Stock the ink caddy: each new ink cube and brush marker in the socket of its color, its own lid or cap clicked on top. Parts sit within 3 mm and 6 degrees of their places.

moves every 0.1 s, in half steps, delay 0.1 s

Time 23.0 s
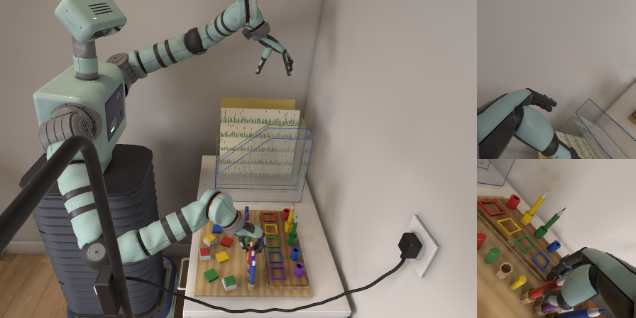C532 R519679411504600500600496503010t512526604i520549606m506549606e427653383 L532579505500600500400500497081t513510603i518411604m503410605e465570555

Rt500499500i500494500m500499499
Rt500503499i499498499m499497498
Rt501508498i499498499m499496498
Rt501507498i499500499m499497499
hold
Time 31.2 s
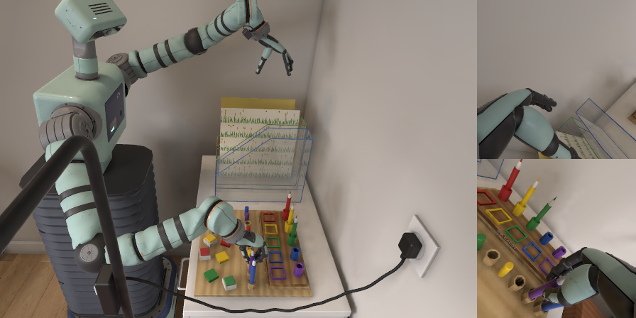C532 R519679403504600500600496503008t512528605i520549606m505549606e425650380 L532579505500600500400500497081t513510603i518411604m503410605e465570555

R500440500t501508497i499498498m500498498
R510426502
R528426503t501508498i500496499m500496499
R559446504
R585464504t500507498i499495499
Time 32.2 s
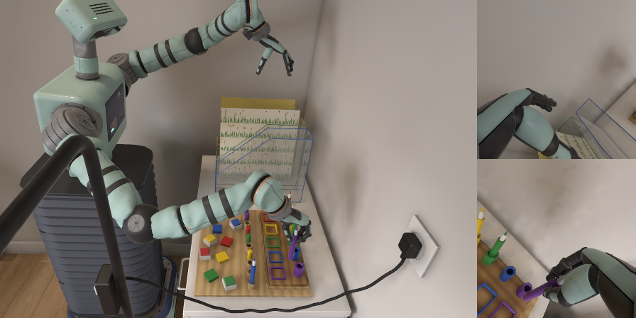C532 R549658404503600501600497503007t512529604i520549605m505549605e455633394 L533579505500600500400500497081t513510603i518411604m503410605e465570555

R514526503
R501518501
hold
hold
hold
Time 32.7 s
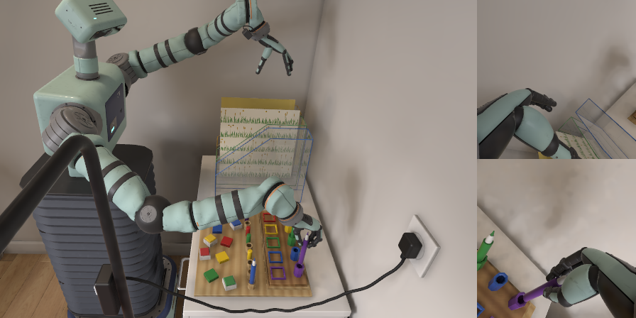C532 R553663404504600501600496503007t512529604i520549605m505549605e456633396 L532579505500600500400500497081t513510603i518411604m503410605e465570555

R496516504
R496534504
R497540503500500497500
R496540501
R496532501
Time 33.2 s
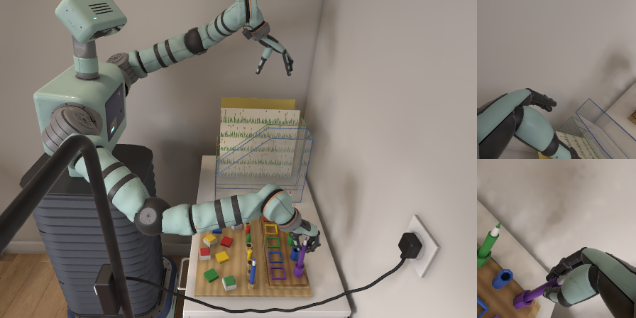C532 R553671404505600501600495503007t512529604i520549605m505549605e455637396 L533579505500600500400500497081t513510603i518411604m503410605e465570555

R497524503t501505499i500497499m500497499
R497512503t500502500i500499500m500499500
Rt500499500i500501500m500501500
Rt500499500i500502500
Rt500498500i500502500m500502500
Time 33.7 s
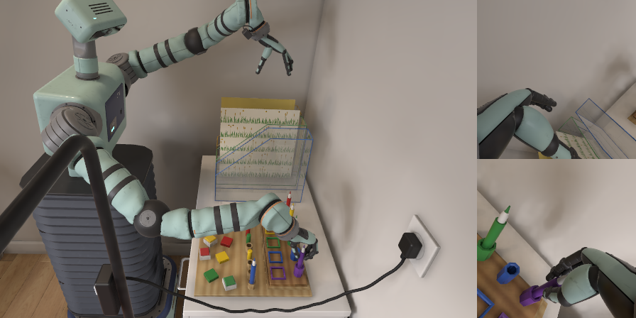C532 R553675404505600501600495503009t512528605i520550606m505550605e454638397 L532579505500600500400500497081t513510603i518411604m503410605e465570555

Rt500498500i500503500m500503500
Rt500495500i500506500m500506500
hold
hold
hold
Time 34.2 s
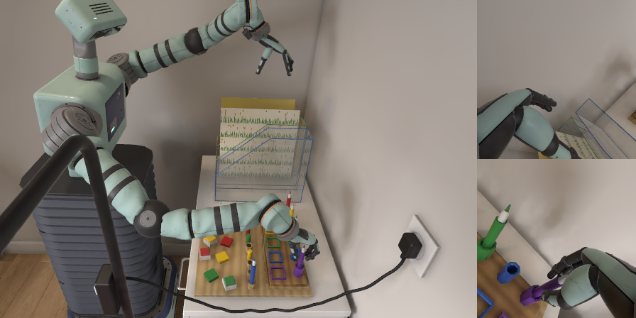C532 R553676404505600501600495503019t512524605i520555605m505555605e454638397 L533579505500600500400500497081t513510603i518411604m503410605e465570555

hold
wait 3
R496466501
R493436501
R486418500
R473416495t501498500i500501500m500501500
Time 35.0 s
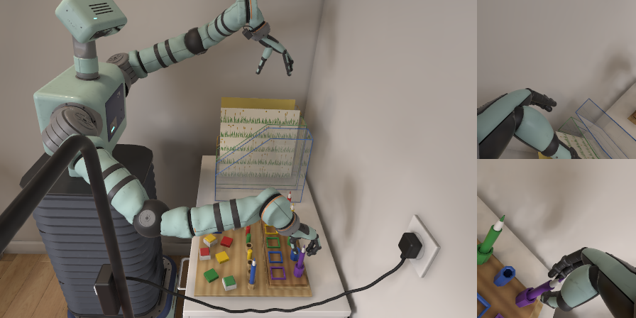C532 R552667404505600501600495503021t512523605i520557605m505557605e454636394 L533579505500600500400500497081t513510603i518411604m503410605e465570555

R446446488i500502500m500502500
R422480481500500503500t500498500
R408502475
R403510475
R408514478
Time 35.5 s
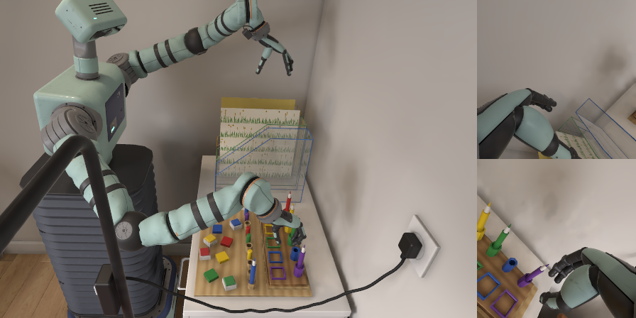C532 R534659399505600500600495503025t513521605i520558606m505559605e438640380 L532579505500600500400500497081t513510603i518411604m503410605e465570555

R421516482500500503500e435518468
R446520488
R469522494
R484514498
hold
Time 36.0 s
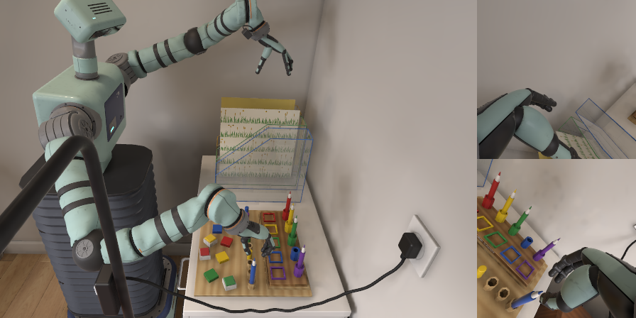C532 R519664395504600500600496503025t513520605i520558606m505559605e426644375 L532579505500600500400500497081t513510603i518411604m503410605e465570555

hold
hold
R497516500
R497538500
R499548501499498499500
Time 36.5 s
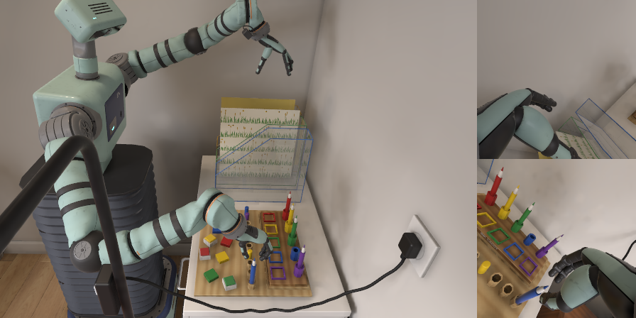C532 R519669394504600500600496503025t513520605i520558606m505559605e425645376 L532579505500600500400500497081t513510603i518411604m503410605e465570555

R499550501t500504500i500496500m500497500
R499540501t500507500i500494500m500495500
R497528503i500494500m500495500
R497512503t500506500i500494500m500495500
Rt500506500i500494500m500495500
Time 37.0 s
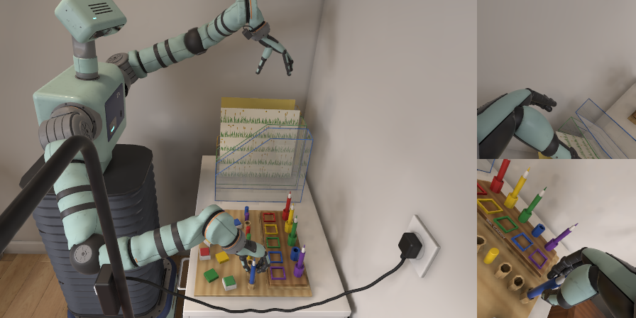C532 R519679395504600500600496503013t513527605i520552606m505553605e423650378 L532579505500600500400500497081t513510603i518411604m503410605e465570555

Rt500506500i500494500m500495500
Rt500501500i499498500m500495500
R499492501t500504499i499497499m500499499
R499468501t501509497i499495498m500498498
R499442501
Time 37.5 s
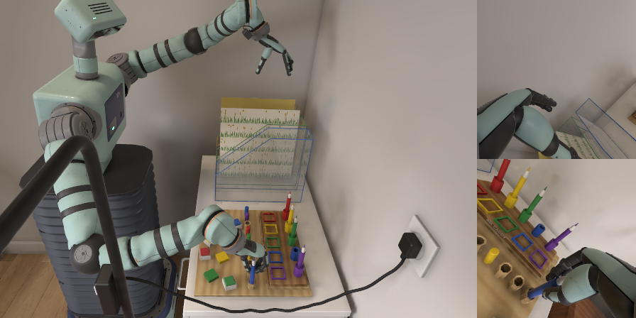C532 R519676395504600500600496503008t512529605i520549606m505550605e423649378 L533579505500600500400500497081t513510603i518411604m503410605e465570555

R507430504t501508498i499496499m500498499
R520428512
R545446526e562480523
R567468540e579488543
R571478559500502500500i499495498m500497499
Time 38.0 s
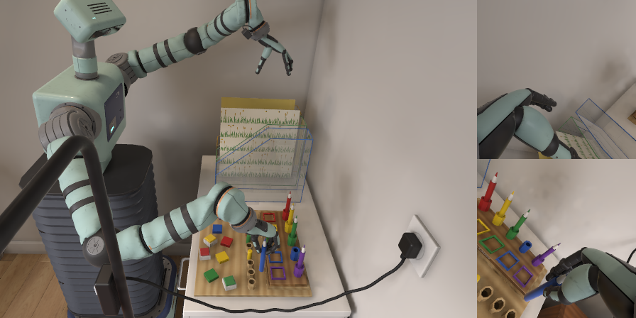C532 R529662399504600500600496503007t512530605i521549606m505550605e436642381 L532579505500600500400500497081t513510603i518411604m503410605e465570555

R564478572t501508497
R564476572
R566478564
R562490549
R555504533t502508498
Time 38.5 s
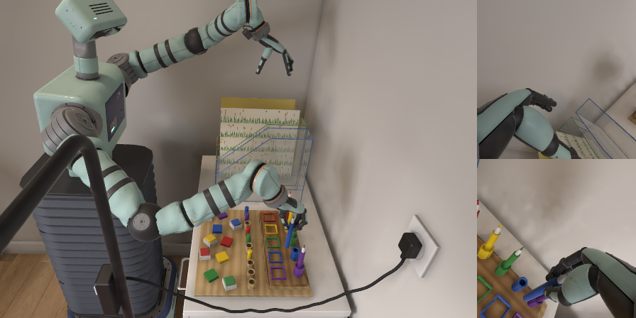C532 R548658416503600500600497503007t512530605i521549606m505550605e455636396 L532579505500600500400500497081t513510603i518411604m503410605e465570555

R534518517
R511524506
R500516503
R496504501
hold
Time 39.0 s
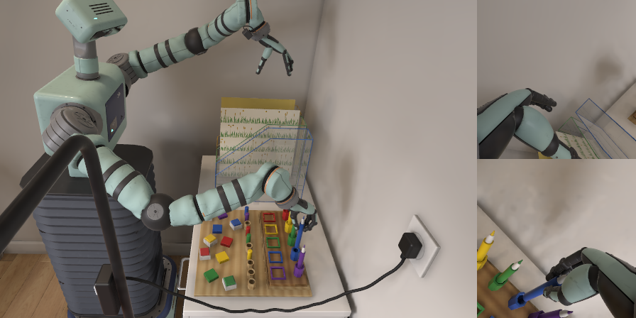C532 R553663418504600500600496503007t512530605i521549606m505550605e458636400 L532579505500600500400500497081t513510603i518411604m503410605e465570555

hold
R497514503
R497534503501500499500
R497540503
R497540500
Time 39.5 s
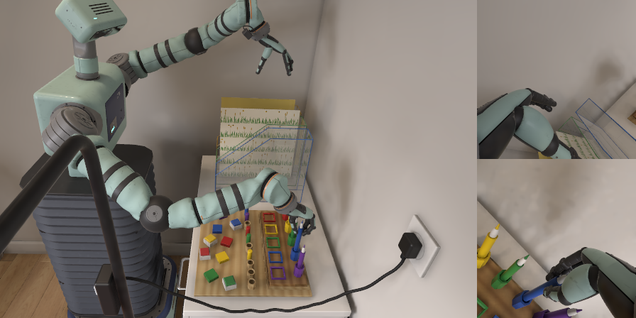C532 R553669419504600501600496503007t512530605i521549606m505550605e456639401 L533579505500600500400500497081t513510603i518411604m503410605e465570555

R497534500
R496522501t501506498i499496499
R496510501t500502500i500499500m500499500
R497500503t500499500i500501500m500501500
Rt500499500i500501500m500502500
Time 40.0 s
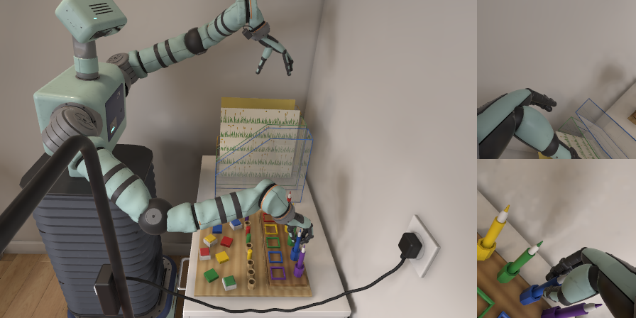C532 R553675418505600501600495502009t512529605i521550606m505551605e455641402 L532579505500600500400500497081t513510603i518411604m503410605e465570555

Rt500498500i500502500m500502500
Rt500498500i500503500m500503500
Rt500494500i500506500m500505500
Rt501494500m500505500
Ri499504500m500502500
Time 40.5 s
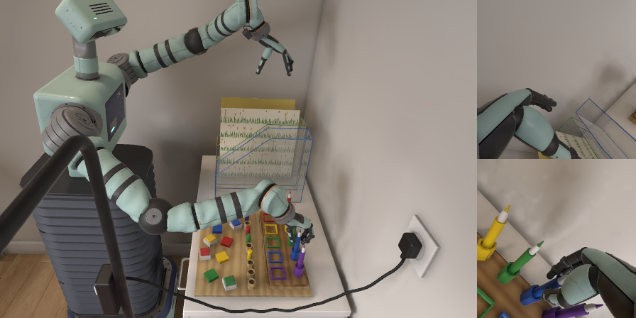C532 R553675418504600501600496503019t512524605i521555606m505556605e455641402 L533579505500600500400500497081t513510603i518411604m503410605e465570555

Ri499501499
Rt500499499
hold
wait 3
R496470501
R493440501
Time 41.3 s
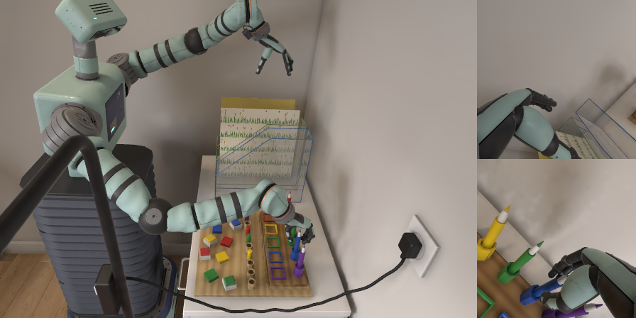C532 R552675418504600501600496503022t513521604i520556605m505556605e456640401 L533579505500600500400500497081t513510603i518411604m503410605e465570555

R486422503
R477420503t500499500i500502500m500502500
R459452504
R441492502t500499500m500502500
R432530502
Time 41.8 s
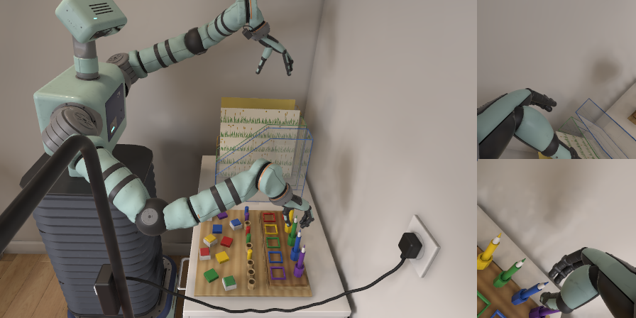C532 R546659419505600500600495502025t513521604i520558605m505558605e452640395 L533579505500600500400500497081t513510603i518411604m503410605e465570555

R429556502
R428566503
R429566505
R432562505
R439558503
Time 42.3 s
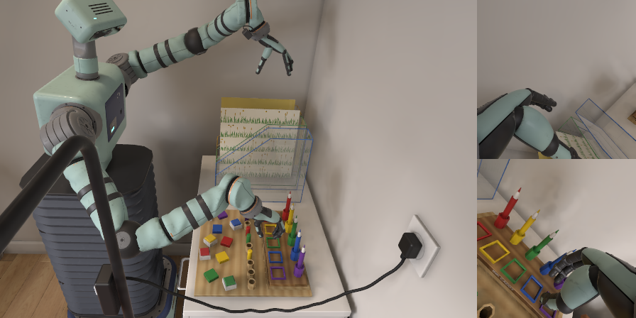C532 R527675419505600500600495502025t513520604i520558605m505559605e434652388 L532579505500600500400500497081t513510603i518411604m503410605e465570555

R455546502
R472534502
R486518503
hold
hold
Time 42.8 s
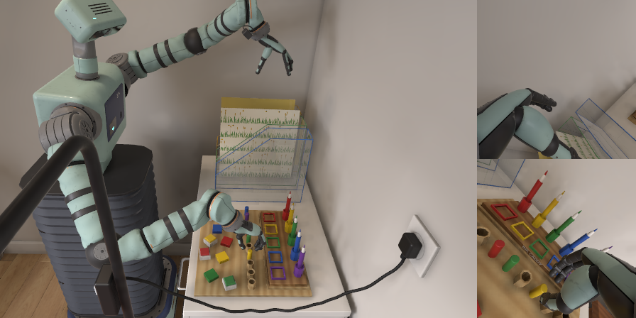C532 R518686419505600501600495502025t513520604i520558605m505559605e427656387 L532579505500600500400500497081t513510603i518411604m503410605e465570555

hold
R499512501
R500526503499500501500t500502500i500498500m500497500
R499526504t500504500i500496500m500495500
R499518501t500504500i500496500m500495500
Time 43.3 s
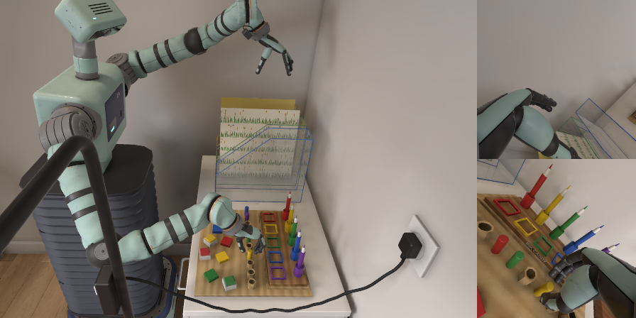C532 R518690420504600500600496503023t513521604i520557605m505557605e427657388 L532579505500600500400500497081t513510603i518411604m503410605e465570555

R497508500t500504500i500496500m500495500
Rt500503500i500496500m500495500
Rt500503500i500496500m500495500
Rt500503500i500496500m500494500
Rt500504500i500495500m500494500
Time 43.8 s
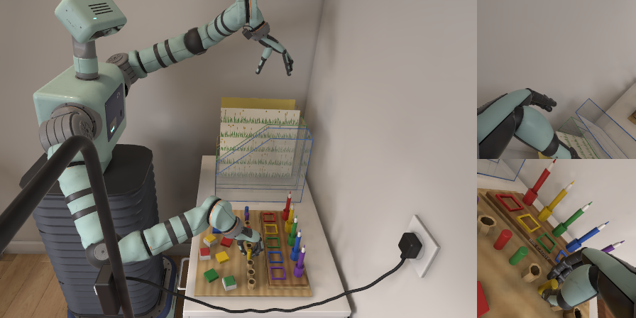C532 R518692419504600500600496502011t513526604i520551605m505549606e426658388 L532579505500600500400500497081t513510603i518411604m503410605e465570555

Rt500500501i500495500m500498499
Rt500501500i500499500m500498499
Rt500506498i499499499m500497498
hold
Rt500505498
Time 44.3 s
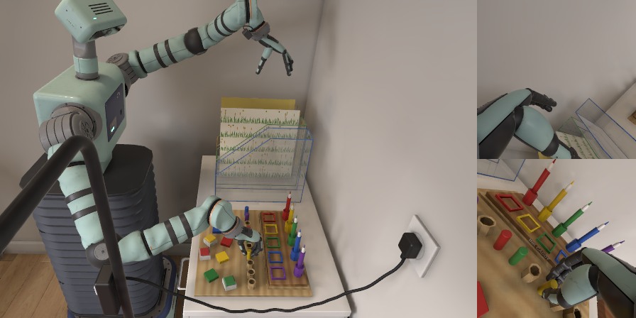C532 R518692419504600500600496502008t513528604i520549605m506547606e426658388 L532579505500600500400500497081t513510603i518411604m503410605e465570555

Rt500504499
hold
R500492503
R500466503
R504440507
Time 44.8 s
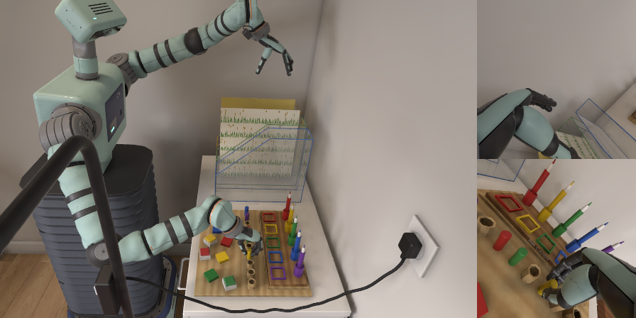C532 R518691420504600500600496503008t513527604i520549605m506547605e426658388 L532579505500600500400500497081t513510603i518411604m503410605e465570555

R522428523
R545426540
R556430552
R562432554
R562434554
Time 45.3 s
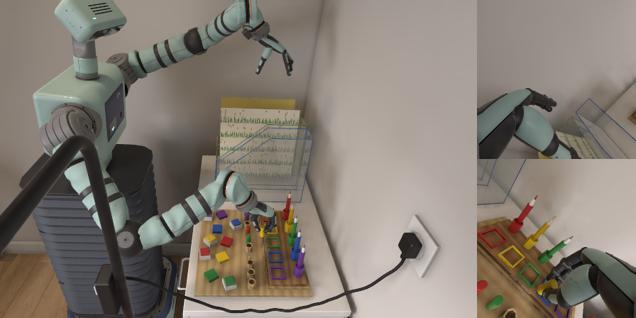C532 R531671430503600500600497502008t513527604i520549605m506547605e444650396 L533579505500600500400500497081t513510603i518411604m503410605e465570555

R559434554
R559432554
R557436553t500505498
R552450547t500506498
R543466539
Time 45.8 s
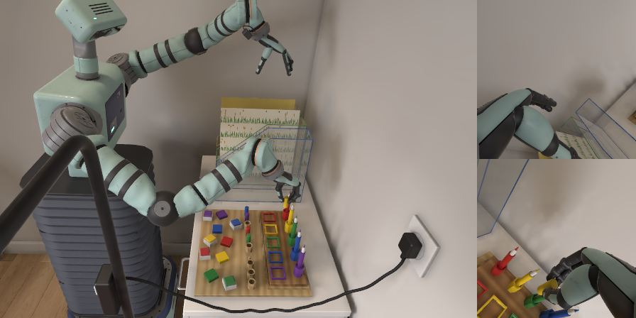C532 R548655444503600500600497502008t513528604i520549605m506547605e461637410 L533579505500600500400500497081t513510603i518411604m503410605e465570555

R527490524t500505499i500498499
R511510511
R501510504
hold
hold
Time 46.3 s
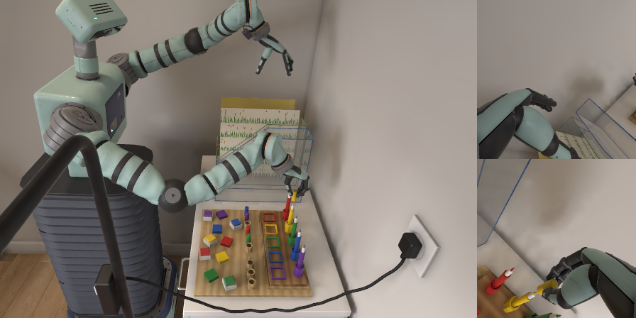C532 R552655447504600500600496503008t513528604i520549605m506547605e464635415 L532579505500600500400500497081t513510603i518411604m503410605e465570555

hold
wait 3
R496498499
hold
hold
hold
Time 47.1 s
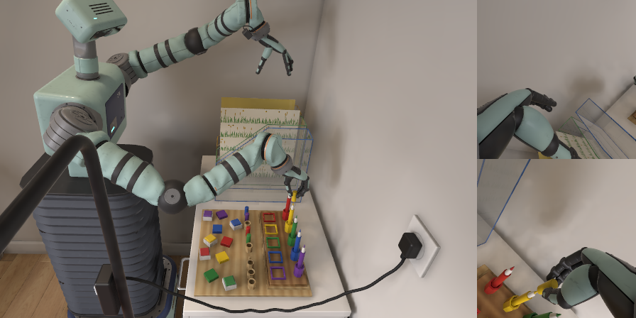C532 R552656447504600500600496503008t513528604i520549605m506547605e464635414 L532579505500600500400500497081t513510603i518411604m503410605e465570555

R499516501500500503500
R500536500500500506500
R500538500
R499528501t500504499i500499500m500498499
R496514501t500501500m500499500
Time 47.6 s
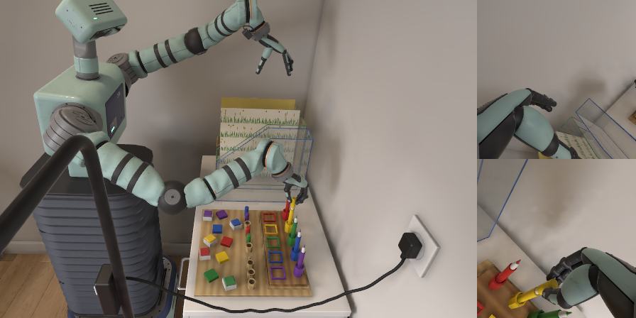C532 R552663447501600500600499502008t513528604i520549605m506547605e463636415 L533579505500600500400500497081t513510603i518411604m503410605e465570555

Rt500499500i500501500m500501500
Rt500499500m500501500
Rt500498500i500502500m500502500
Rt500497500i500503500m500503500
Rt500495500i500506500m500507500
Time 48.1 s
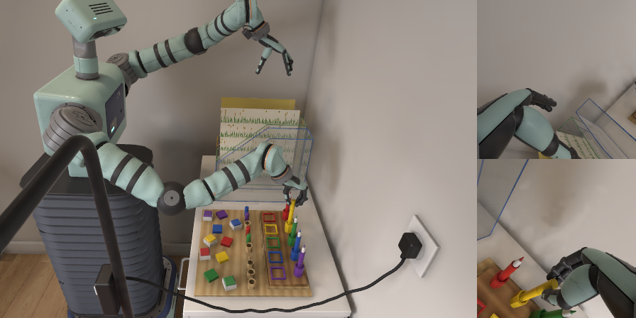C532 R552664447501600500600499503013t513525604i520551605m506550606e463637415 L533579505500600500400500497081t513510603i518411604m503410605e465570555

Rt500497500m500507500
hold
hold
hold
hold
R494470500
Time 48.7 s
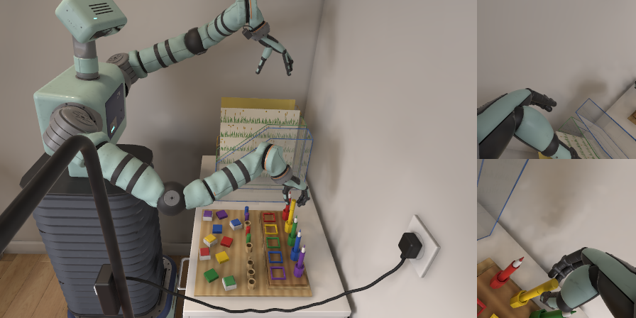C532 R552664447501600500600499503022t513522604i520556605m506556606e463637415 L532579505500600500400500497081t513510603i518411604m503410605e465570555

R486448500t500498500i500502500m499502499
R460458500
R435484496m500502500
R424522493499498499500
R424556493
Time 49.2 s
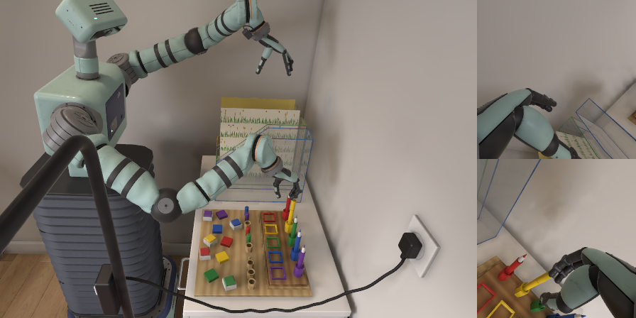C532 R540659446503600500600497503025t513520604i520558605m505559605e457643409 L532579505500600500400500497081t513510603i518411604m503410605e465570555

R427572493500500500500
R428574495501500499500
R429572496
R435566496
R451554498
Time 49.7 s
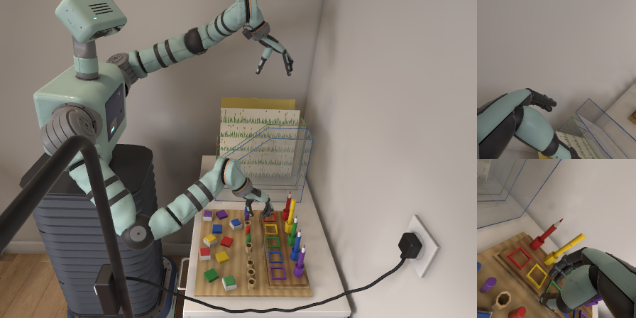C532 R521679444504600500600496503026t513520604i520558605m506559605e439658401 L532579505500600500400500497081t513510603i518411604m503410605e465570555

R470540498500500500500
R486522500
hold
hold
hold
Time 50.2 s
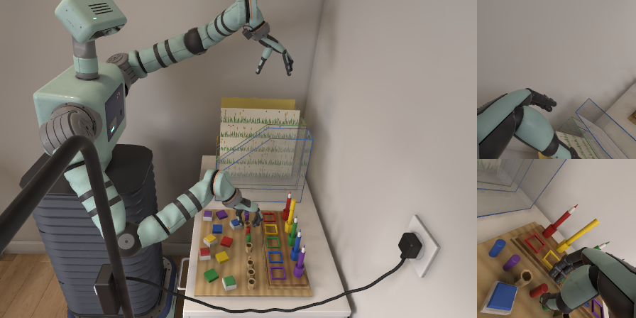C532 R518686444504600500600496503026t513520604i520558605m506559605e434661400 L533579505500600500400500497081t513510603i518411604m503410605e465570555

hold
hold
R497512500
R499526501t500503500i500498500m500497500
R499526501t500505500i500496500m500495500
R497520500t500505500m500495500
